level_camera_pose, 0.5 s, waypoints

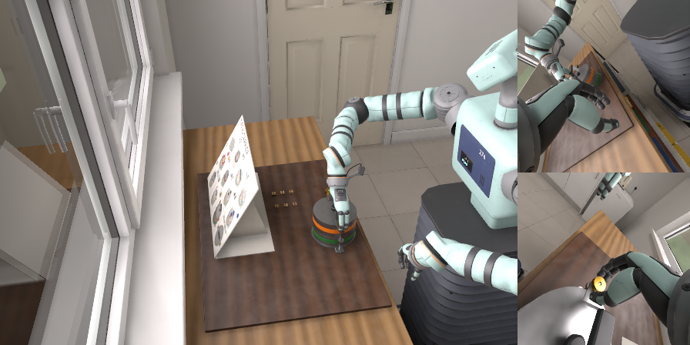R 207 1024 1079, -1 100 1, -2 1 -100, 27, tips 12 19 104, 20 59 105, 6 59 104. L 352 989 853, 0 100 0, 23 0 -97, 30, tips 13 -18 105, 20 -60 105, 5 -61 105. Base. Camera 1954, -3 61 80, 100 4 0
R552756520499600501498501400027t500500500i500500500m500500500 L588747463500600500523500403030t500500500i500500500m500500500 B500500500

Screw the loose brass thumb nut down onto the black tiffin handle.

R552756519500600500583500444021t501505500i500497500m500496501
